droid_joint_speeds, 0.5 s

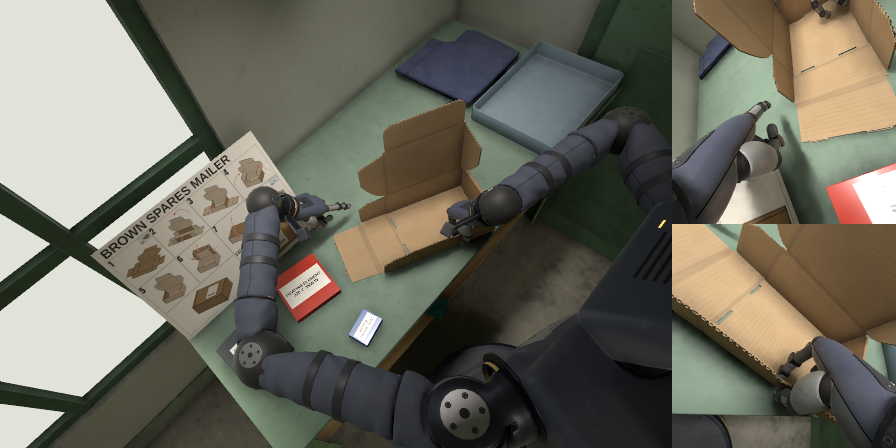R joints 83 27 -89 125 60 -95 98, 401 -36 830, -23 1 -97, 97 -3 -23, 20, tips 15 40 123, 21 55 125, 4 96 127, -12 52 121, -28 50 109. L joints 79 49 -77 75 106 -72 -52, 593 261 841, -3 10 -99, -28 95 10, 0, tips 26 -84 87, 27 -144 96, 5 -40 64, -10 -38 59, -21 -38 54. Torso joints 575. Camera 69 321 1712, 51 -11 -86, -43 -89 -14

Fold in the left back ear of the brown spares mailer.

[0.00, 0.00, 0.00, 0.00, 0.00, 0.00, 0.00, 0.95, 0.000, 0.000, 0.000, 0.000, 0.000, 0.000, 0.000, 0.000, 0.000, 0.000, 0.000, 0.000, 0.000, 0.000, 0.000, -0.05, 0.10, -0.08, 0.38, -0.03, 0.16, 0.18, 1.00, 0.000, 0.000, 0.000, 0.000, 0.000, 0.000, 0.000, 0.000, 0.000, 0.000, 0.000, 0.000, 0.000, 0.000, 0.000, -0.001]
